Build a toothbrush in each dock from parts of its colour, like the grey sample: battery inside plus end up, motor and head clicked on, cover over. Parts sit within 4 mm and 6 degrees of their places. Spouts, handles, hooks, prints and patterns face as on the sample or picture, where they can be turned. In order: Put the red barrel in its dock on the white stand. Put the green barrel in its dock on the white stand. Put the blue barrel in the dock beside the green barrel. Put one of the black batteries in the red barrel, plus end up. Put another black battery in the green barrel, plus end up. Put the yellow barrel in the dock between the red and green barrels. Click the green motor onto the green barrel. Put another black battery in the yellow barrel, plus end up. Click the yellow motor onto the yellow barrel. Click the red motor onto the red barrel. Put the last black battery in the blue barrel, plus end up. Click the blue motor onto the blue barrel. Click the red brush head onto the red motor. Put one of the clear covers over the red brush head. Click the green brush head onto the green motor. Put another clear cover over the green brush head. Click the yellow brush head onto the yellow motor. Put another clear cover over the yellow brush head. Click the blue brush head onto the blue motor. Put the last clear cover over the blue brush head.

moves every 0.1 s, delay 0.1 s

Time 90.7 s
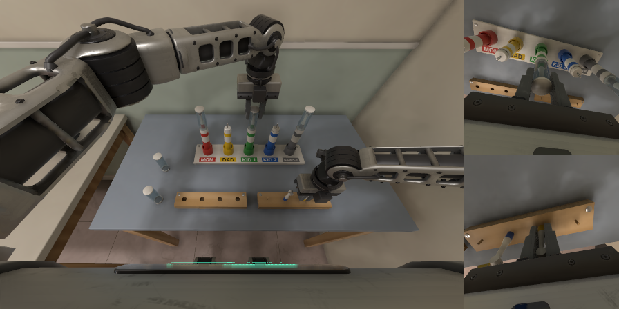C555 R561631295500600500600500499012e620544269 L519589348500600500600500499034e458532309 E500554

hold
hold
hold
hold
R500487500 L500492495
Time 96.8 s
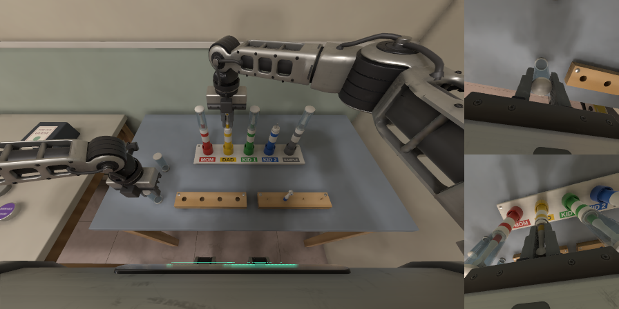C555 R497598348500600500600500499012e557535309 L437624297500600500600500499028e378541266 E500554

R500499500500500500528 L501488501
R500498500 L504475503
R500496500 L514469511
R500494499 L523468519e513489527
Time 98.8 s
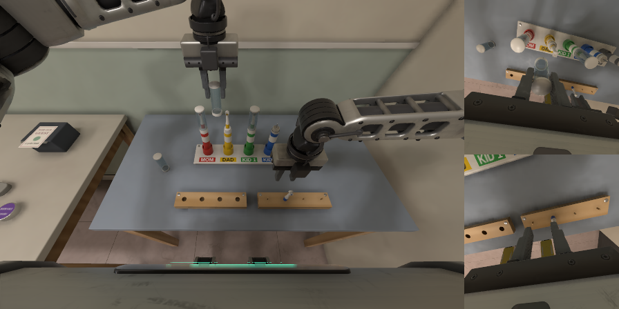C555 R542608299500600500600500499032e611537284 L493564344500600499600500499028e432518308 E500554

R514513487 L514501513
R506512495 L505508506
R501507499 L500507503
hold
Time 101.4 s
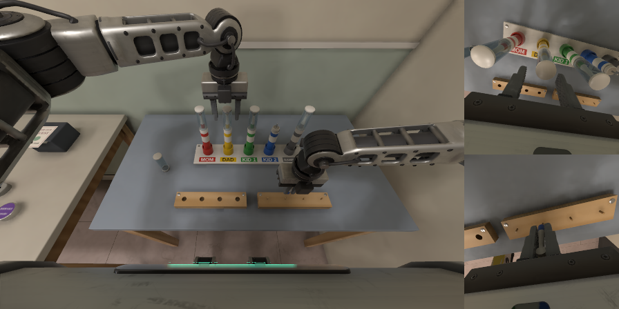C555 R545618301500600500600500499012e611541283 L495586340500600503600500499048e430527308 E500554

R496475534 L462515479504500500500
R495475534 L455517485504500500500
R495476534 L452517490503500500500
R496477535 L451517493503500500500
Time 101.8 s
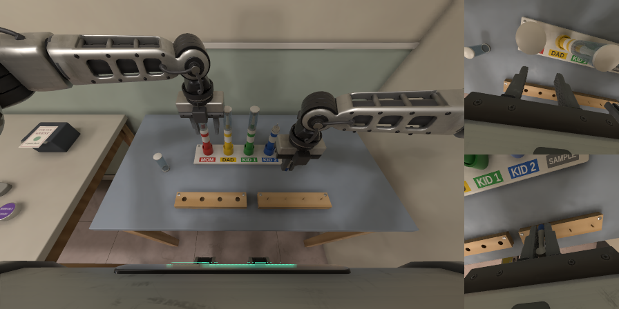C555 R543607316500600499600500499012e608536288 L477594333500600509600500499047e410530301 E500554

R496476534 L451517495504500500500
R496476534 L451516496504500500500
R496477535 L451517495504500501500
R496478535 L452517495504500501500
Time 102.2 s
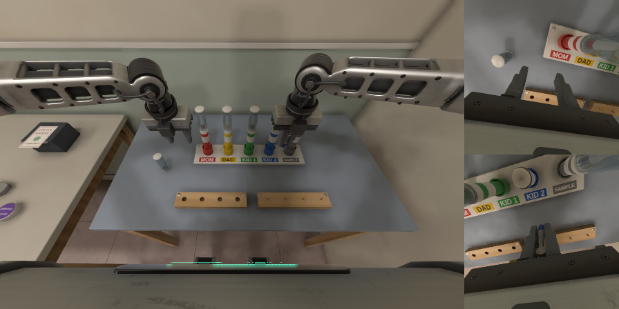C555 R542597331500600499600500499012e602532293 L455601331500599516600500499047e393533288 E500554

R496478534 L453517495504500500500
R496482533 L460517496503500500500
R496487530 L469516498503500501500
R498498519 L482514499
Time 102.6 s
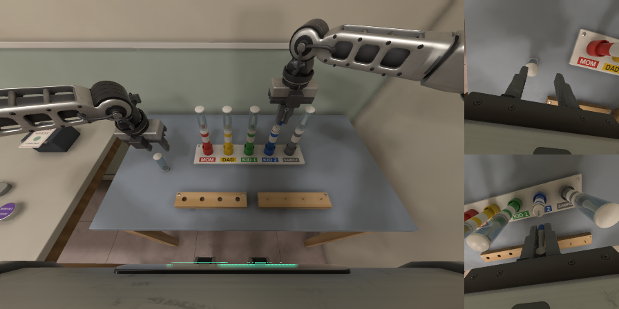C555 R540589346500600499600500499012e594529298 L437609330500598521600500499047e382536276 E500554

R500506508 L493512499501500500500
R501506502 L498507500
hold
L500500500
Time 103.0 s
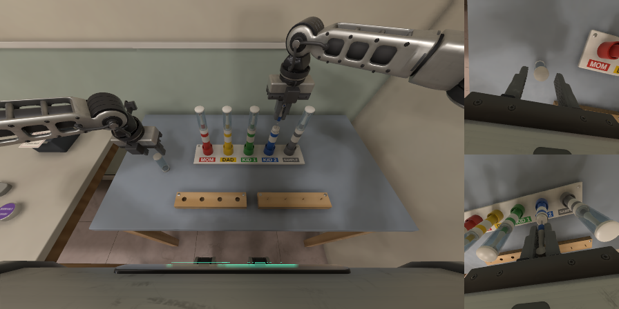C555 R540590348500600500600500499012e593530299 L435612330500598522600500499047e381537274 E500554

hold
R500502500 L500502500
R500506499 L501511500
R500510498e499501501 L501520500
R500510499 L501524500
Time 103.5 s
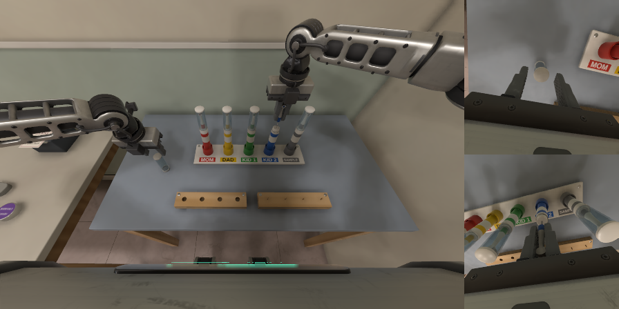C555 R540592348500600500600500499012e593531299 L435615330500598522600500499047e382539275 E500554

R500507500 L500523500
R500504500 L500516500
L500510500e502501503
hold
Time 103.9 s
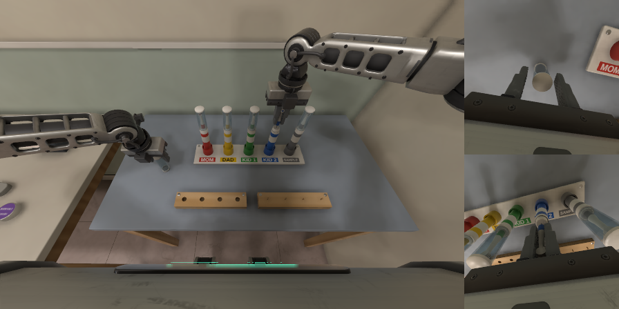C555 R540595347500600500600500499012e593531299 L435624330500598522600500499047e384541277 E500554

R500500500
hold
L500500500500500500476
hold
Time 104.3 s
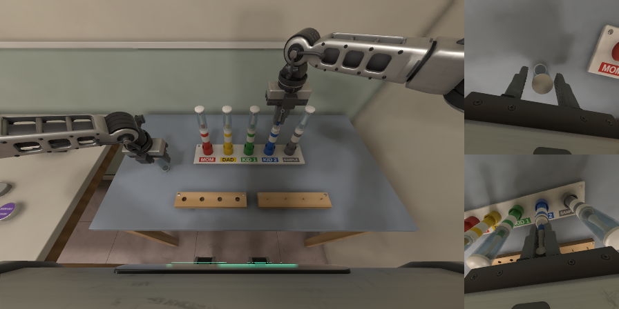C555 R540595347500600500600500499012e593531299 L435624330500598522600500499042e384541277 E500554

hold
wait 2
L501500500500500500493
L501500500500500500504
L500500500
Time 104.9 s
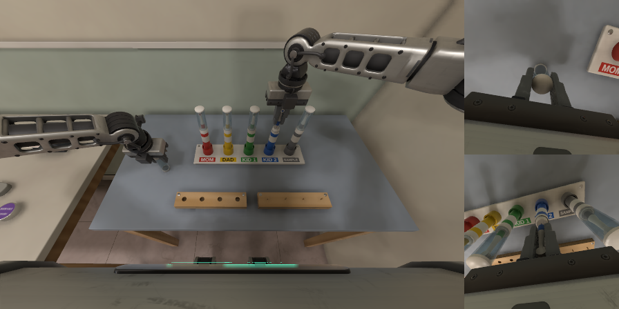C555 R540595347500600500600500499012e593531299 L435624330500598522600500499028e384541277 E500554

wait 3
R500516500
R500529500
R500526499
hold
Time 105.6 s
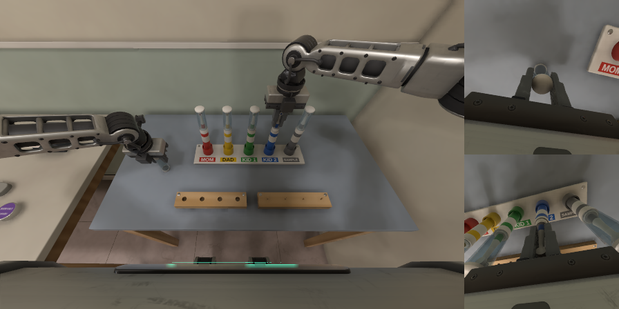C554 R540599349500600501600500499012e592533300 L435624330500598522600500499028e384541278 E500554

R502511499
R502502498
R501500499
hold
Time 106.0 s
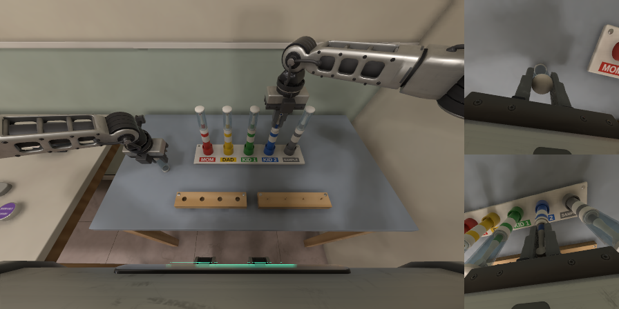C555 R540598348500600500600500499012e592533299 L435624330500598522600500499028e384541277 E500554

R500500500
hold
R500500500500500500528 L500498500
R500499500 L501488500
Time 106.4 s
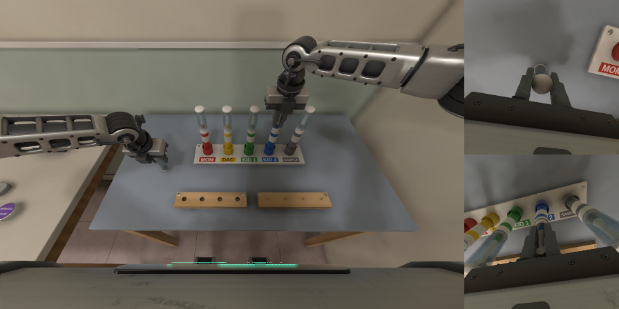C555 R540598348500600500600500499014e592533299 L435624330500598522600500499028e384541277 E500554

R500498500 L506477500
R500496500 L520472501500502500500
R500494499 L535472503500503500500
R501489495 L543474504500503500500
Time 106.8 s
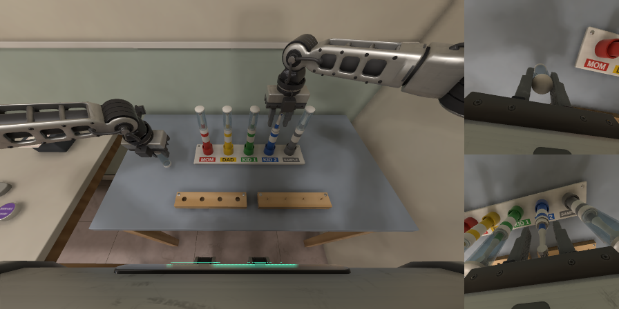C555 R540597347500600500600500499040e592532299 L444613330501598522600500497028e386538281 E500554

R503484490 L544475504500503500500
R507486482 L545475503500504500500e526491528
R512491476500501500500 L545476503500504500500e529488528
R524494476500502500500 L545476504500503500500
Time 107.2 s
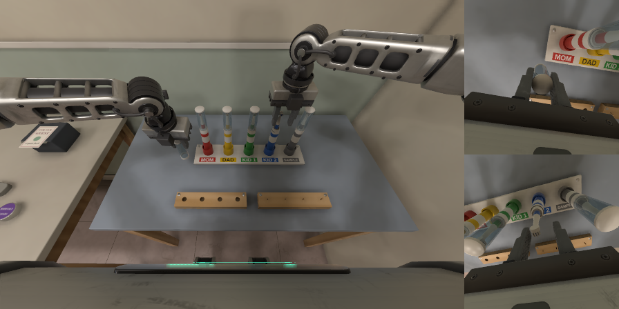C555 R543591340500600500600500498040e599529295 L464601332502598522600500491028e398534293 E500554

R536494479500502500500e532495474 L545476503500503500500
R544494486500502500500e532494471 L545476503500504500500
R546496492499502500500 L544477503500504499500
R547497496499502500500 L544477504500504499500
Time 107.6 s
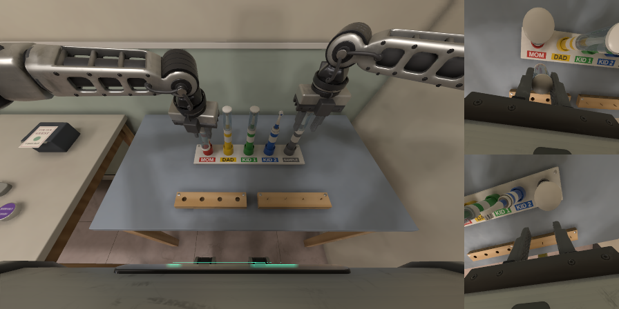C555 R561589333500600500600500495040e612528283 L484591333503598522599500486028e413529303 E500554

R546497497500502500500 L544476504500504500500
R541499497500502500500 L545476504500503500500
R534502497500502500500 L545476504500503500500
R520507499 L544476504500504500500
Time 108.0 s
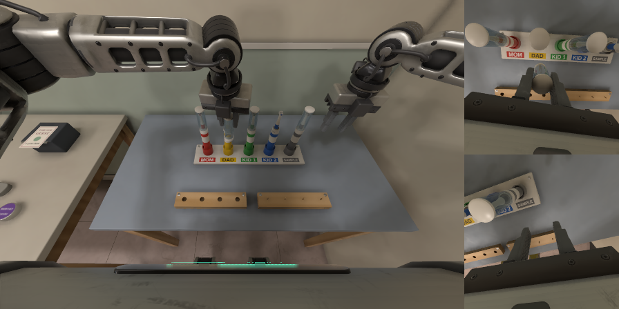C555 R579588332500600500600500492040e620529272 L504580335504598521598500481028e431524308 E500554

R508509500 L544477505500504499500
R502507500 L544477508501503499500
L543476511501503500500
R500500500 L541477516500504500500
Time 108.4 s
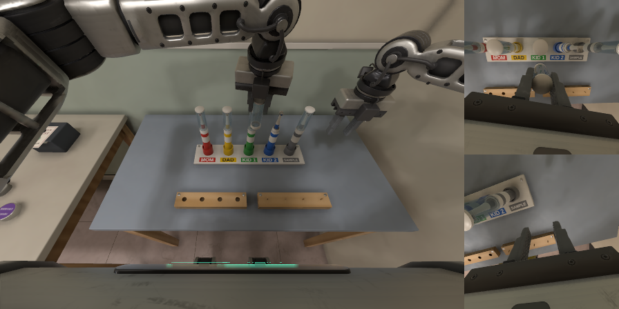C555 R581591332500600500600500492040e621530271 L523570338505598521597500475028e451520309 E500554

L539480522500504499500
L533486523501503499500
L526493521501502500500
L516502514501502500500
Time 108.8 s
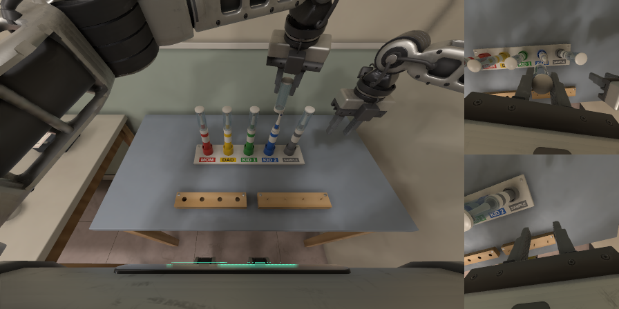C555 R581591332500600500600500492040e621530271 L539563346506598520596500471028e471518304 E500554

L506508507
L500506503
hold
L500501500
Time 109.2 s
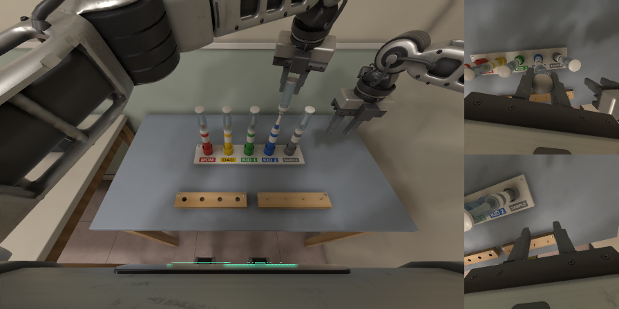C555 R581591332500600500600500492040e621530271 L540565348507598521595500470028e473519303 E500554

hold
hold
hold
L499514501
L499529501500500501500
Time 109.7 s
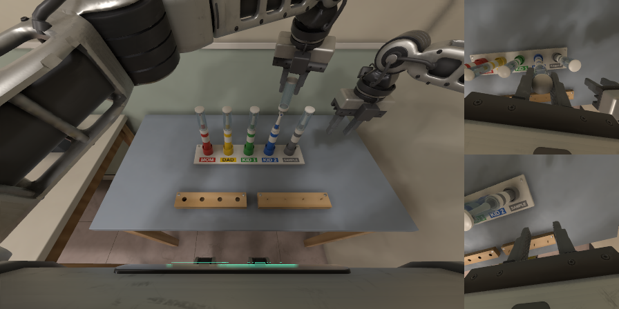C555 R581591332500600500600500492040e621530271 L540566348507598521595500470028e473520303 E500554

L499540501
L500543501
L500533500
L500520500
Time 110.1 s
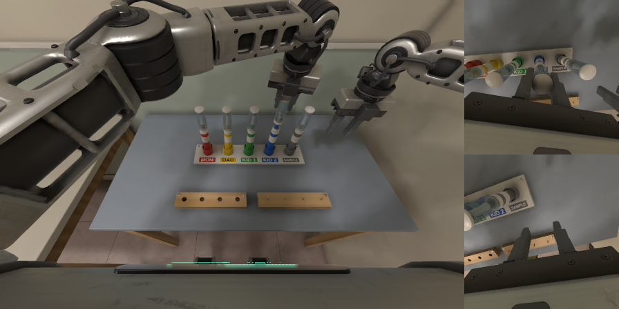C555 R581591332500600500600500492040e621530271 L540584349506598521595501470028e472529304 E500554

L500517500
L500517500
L500509500
L499502500500500500524
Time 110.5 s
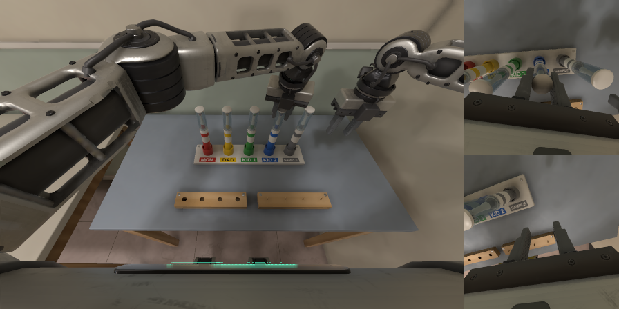C555 R581591332500600500600500492040e621530272 L540589349506598521595500470028e473531305 E500554

L499501500
hold
hold
hold
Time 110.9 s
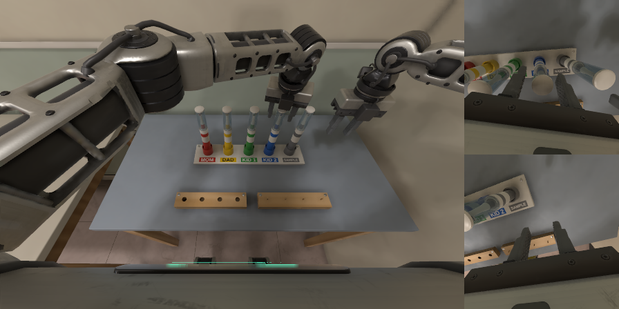C555 R581591332500600500600500492040e621530271 L540589348506598521595500470053e472531305 E500554

hold
L499491496
L496484489499499501500
L487486475498497501500
